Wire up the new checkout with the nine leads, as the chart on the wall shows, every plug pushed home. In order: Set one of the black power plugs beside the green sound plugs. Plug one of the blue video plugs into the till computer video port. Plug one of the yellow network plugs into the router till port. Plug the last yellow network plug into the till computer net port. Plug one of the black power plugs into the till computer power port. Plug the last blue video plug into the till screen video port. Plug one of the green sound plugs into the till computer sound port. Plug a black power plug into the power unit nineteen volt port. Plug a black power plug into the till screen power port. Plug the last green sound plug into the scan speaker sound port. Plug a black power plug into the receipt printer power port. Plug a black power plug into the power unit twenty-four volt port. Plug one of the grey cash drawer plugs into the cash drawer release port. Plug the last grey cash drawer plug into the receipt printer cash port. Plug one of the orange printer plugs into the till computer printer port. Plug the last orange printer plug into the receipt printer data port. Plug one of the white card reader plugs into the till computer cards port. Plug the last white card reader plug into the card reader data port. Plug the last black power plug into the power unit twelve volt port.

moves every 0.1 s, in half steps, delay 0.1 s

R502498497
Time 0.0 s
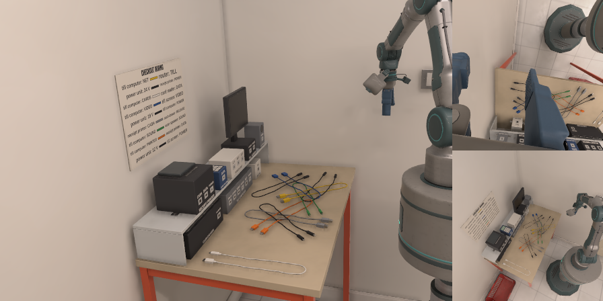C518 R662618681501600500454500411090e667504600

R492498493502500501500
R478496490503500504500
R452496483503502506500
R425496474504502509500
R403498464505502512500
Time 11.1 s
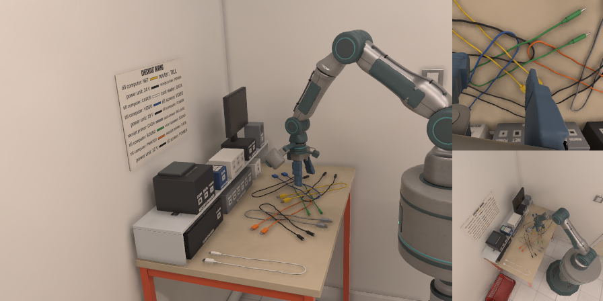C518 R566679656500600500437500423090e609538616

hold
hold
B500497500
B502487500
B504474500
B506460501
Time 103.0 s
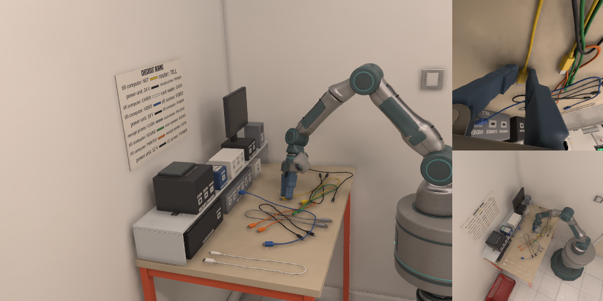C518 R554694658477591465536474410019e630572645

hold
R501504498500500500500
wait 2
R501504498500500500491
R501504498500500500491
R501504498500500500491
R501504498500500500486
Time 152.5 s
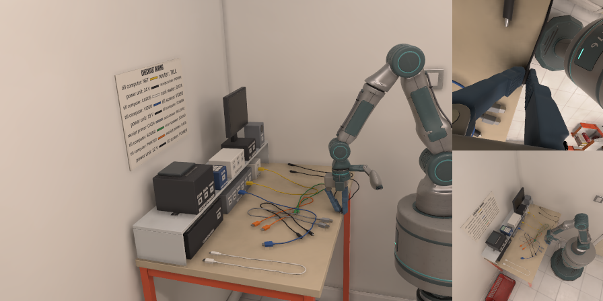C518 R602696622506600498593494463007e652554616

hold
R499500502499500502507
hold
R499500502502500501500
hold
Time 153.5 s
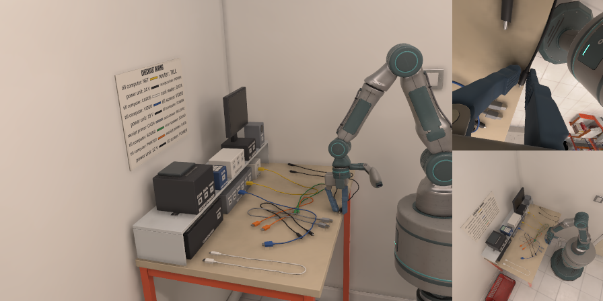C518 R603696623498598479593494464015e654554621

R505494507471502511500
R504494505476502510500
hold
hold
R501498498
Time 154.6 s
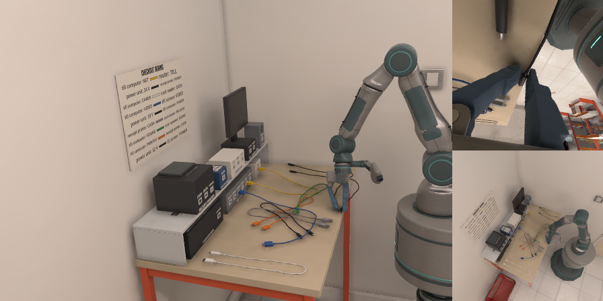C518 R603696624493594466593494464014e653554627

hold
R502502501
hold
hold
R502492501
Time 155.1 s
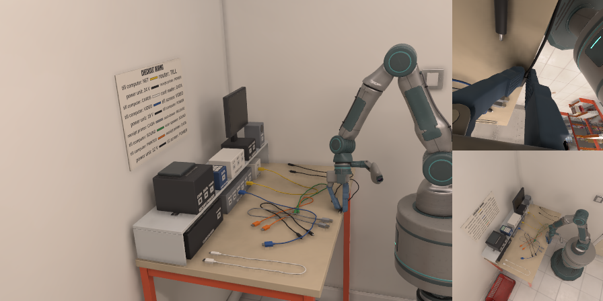C518 R603696624493594466593494464008e653554627

R502480501
R502458501
R499442502502502501500
R492430507500508500500
R479426513500518500500
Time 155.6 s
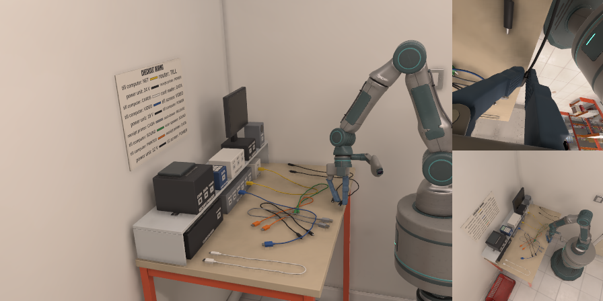C518 R602683626491594467591494460008e663551623

R465418526500528500500
R452416537500538500500
R442424550499546502500
R436440561499552502500
R433464575499556502500
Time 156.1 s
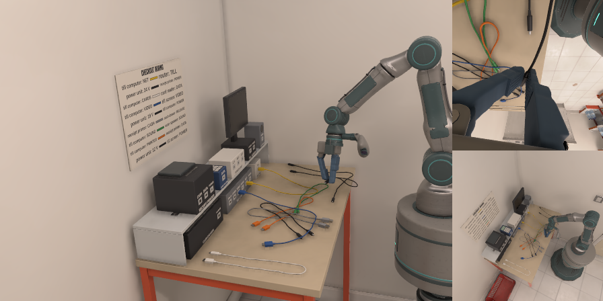C518 R589666636481594471572494431008e670549621

R432486586502560501500
R431500595502562501500
R430504596502564501500
R429508595501562503500
R425514593503560502500
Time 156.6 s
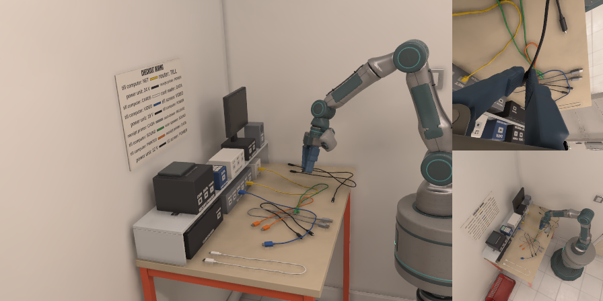C518 R571665660469594485525493403008e660553629

R419522588503554502500
R413532578503548502500
R407542572503542504500
R405546568503538504500
R407548565502536501500
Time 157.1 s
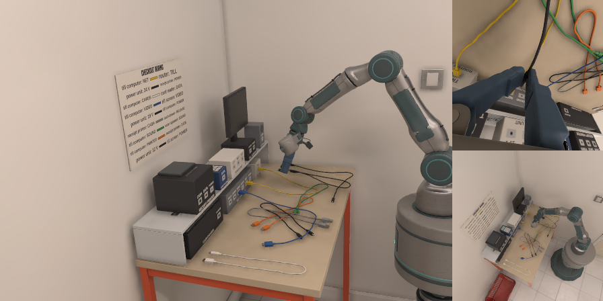C518 R548674681466594501483494402008e640563640

R414546560502534501500
R430546548503524504500
R448544535503514504500
R470532520
R484520507502502501500
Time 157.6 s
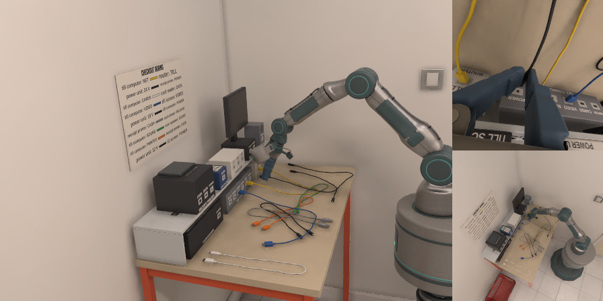C518 R532686693466594508464495407008e625577647

R495506502
hold
R503498499
hold
hold
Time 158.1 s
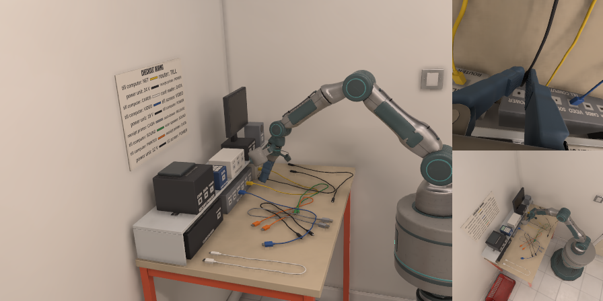C518 R531687694466594508464495407008e625578648

R501498498
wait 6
R498496499500498500500
R490496501500494500500
R481496505498488499500
R477496508499484497500
R477496508498486499500
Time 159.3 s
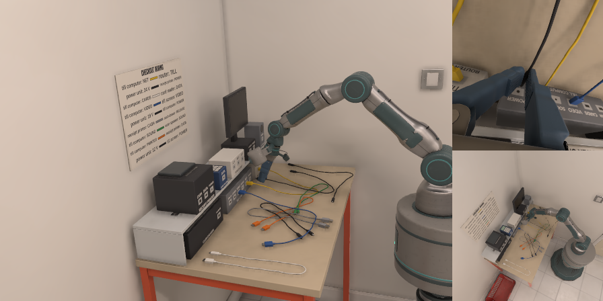C518 R528687694467594506470495405008e622581649

R484498505500490500500
R489500503500496500500
R493502501
R496502500
R496498500
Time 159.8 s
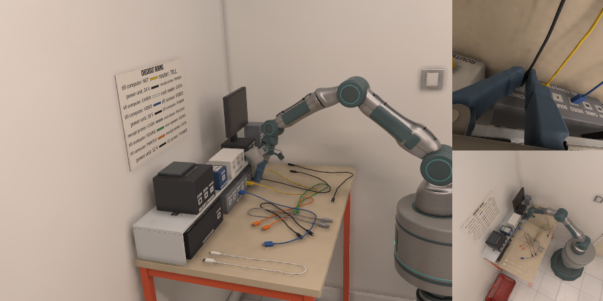C518 R524688696467594503475495403008e620584651

R497496501
R497496501
R497496501
hold
hold
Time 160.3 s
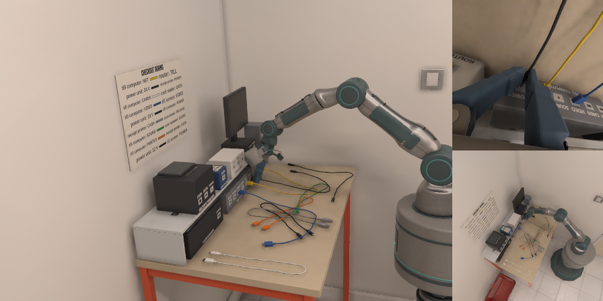C518 R523688696467594503475495403008e619585651

R497496501
R495496502
R489496503
R486496504
R485496503
hold
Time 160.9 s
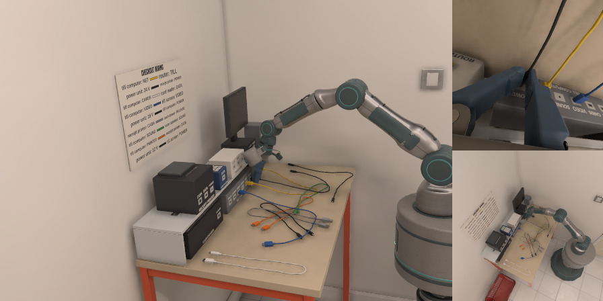C518 R523688696468595503475494403008e618586652

hold
R496498500
R498498499
hold
hold
R501498498
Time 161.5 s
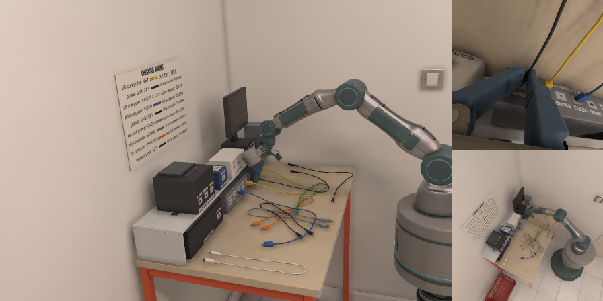C518 R522688697467594503475495403008e618586652

R505498496
hold
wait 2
R505498496500500500510
R505498496500500500509
hold
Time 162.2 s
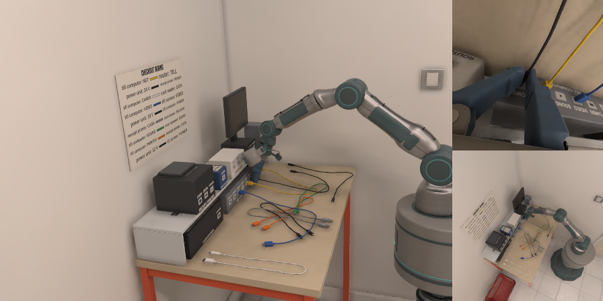C518 R522688696467594504475495403015e619586651

hold
hold
hold
R504488497
R509470496
R515460494
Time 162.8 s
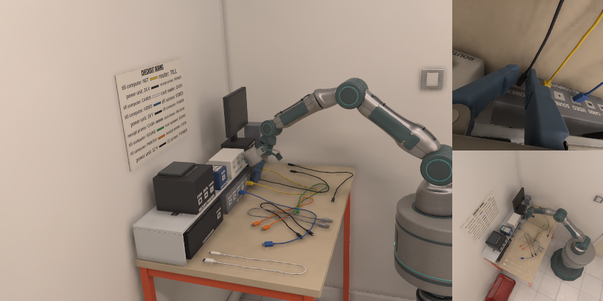C518 R523685696467594504475495403017e620584651

R520462493
R537472486
R557478479
R576482471
R585484467
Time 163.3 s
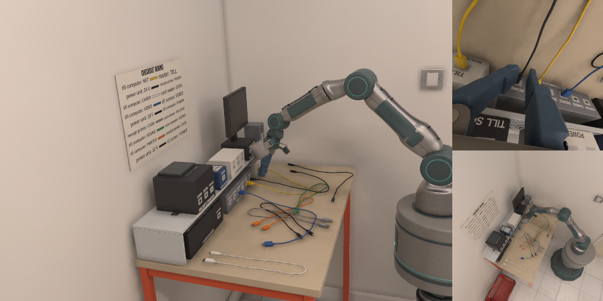C518 R534679692466594504475495403017e629573646

R577486469
R556490478
R529494489
R512498495
hold
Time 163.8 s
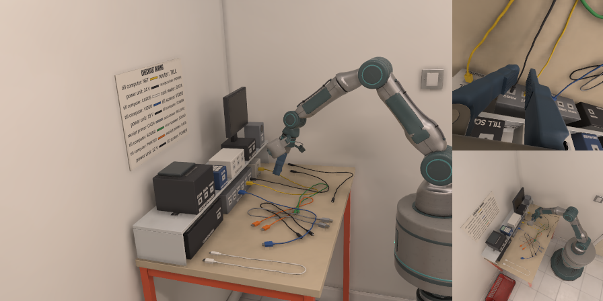C518 R546677687466594504475495403017e637566642

hold
hold
B503497500
B510487500
B520475500
B528465500
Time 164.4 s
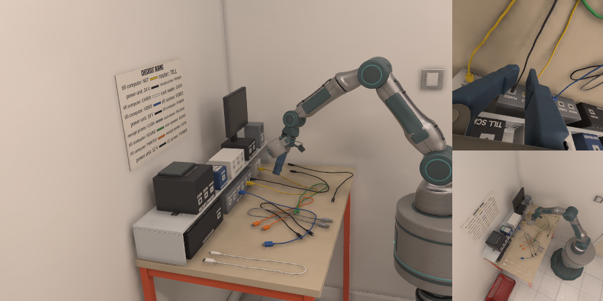C518 R545677692467594504475495403017e636566649

B532460501
B531461501
B526468500
B516479500
hold
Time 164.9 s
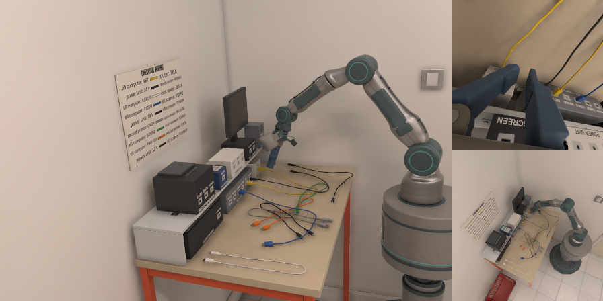C518 R540677714467594503475495403017e632566670

hold
hold
hold
hold
hold
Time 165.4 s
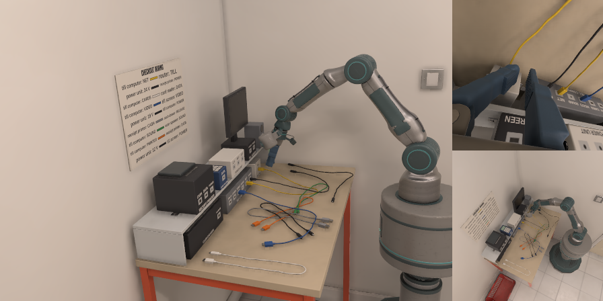C518 R540677715467594503475495403017e632566671

hold
R500498484500500500525
R500498463498498499500
R497498432497496496500
R495498406494496494500
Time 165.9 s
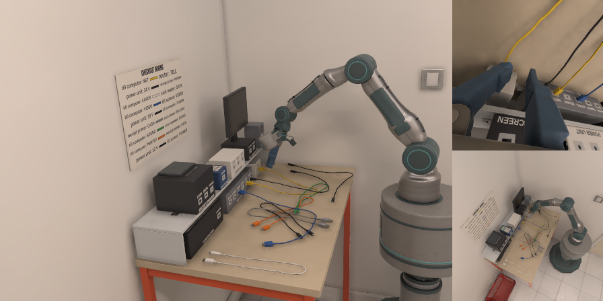C518 R540677705468595501477494403042e632565668

R491498385495494493500
R491498376495494493500
R491498372492494493500
R493500373492492493500
R492498374492492493500
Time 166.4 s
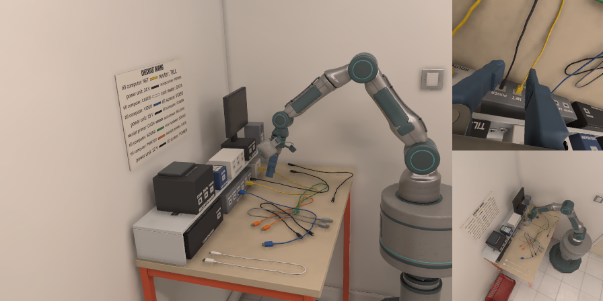C518 R537677676474596496481491402042e630563656

R491498372492494493500
R491498372492494493500
R490498373492492493500
R492498374490492492500
R492498374490492492500
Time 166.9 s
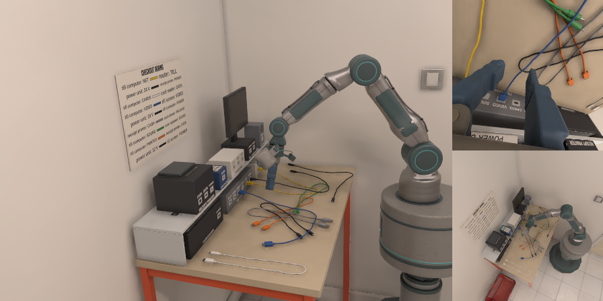C518 R534678639482598488487486402042e627564644

R493498373493492492500
R493498373493492492500
R490498373492494493500
R492498374492494493500
R492498374492492493500
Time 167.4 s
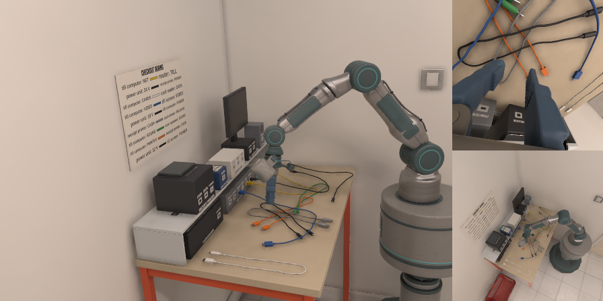C518 R531678609489598484491483402042e621568631

R492498374492492493500
R492498374492492493500
R493498377493492492500
R494506387493492492500
R493516405494494494500
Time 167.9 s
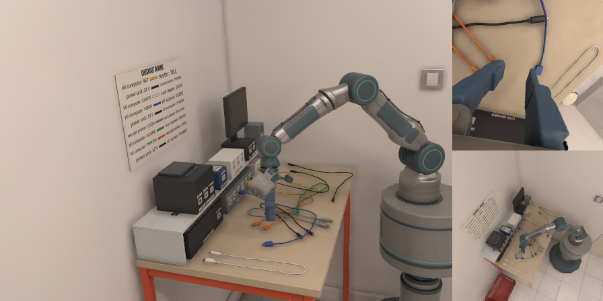C518 R529679577498598479496479402042e614577618

R496522436495496497500
R500520463
R501510487
R501500498497500501500
hold
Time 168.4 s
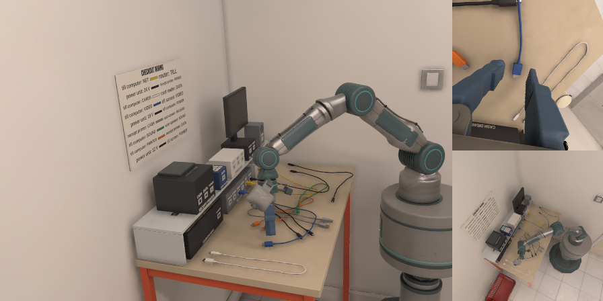C518 R528683568500597476498476403042e610582613

hold
hold
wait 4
R503506502500498500484
R505516503500496500500
R508530502500494500500
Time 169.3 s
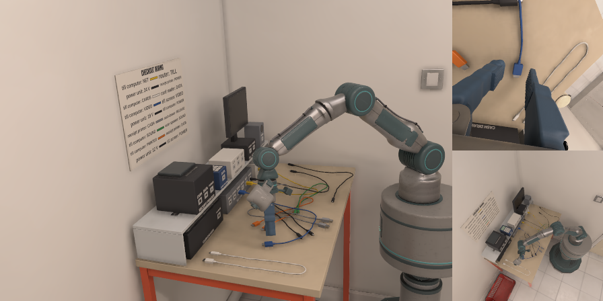C518 R528685568500597476499476403032e610583613

R508538502500492500500
R506538501
R504530500
R504520500499498502500
R503516502
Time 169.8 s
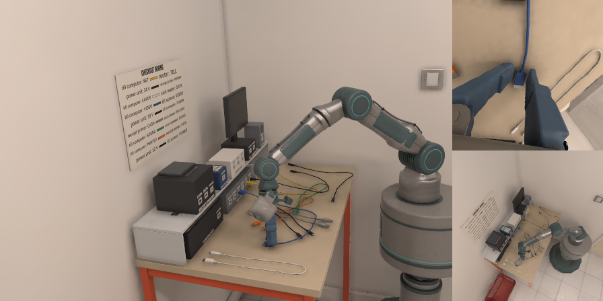C518 R529694568501597476503476403026e607586612

R502510501
R502508501
hold
hold
R503508499498500499475
hold
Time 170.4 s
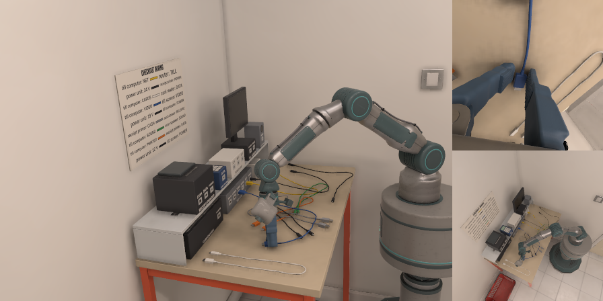C518 R529695568501597477503477403025e607587612

hold
hold
hold
R503504499500500500500
hold
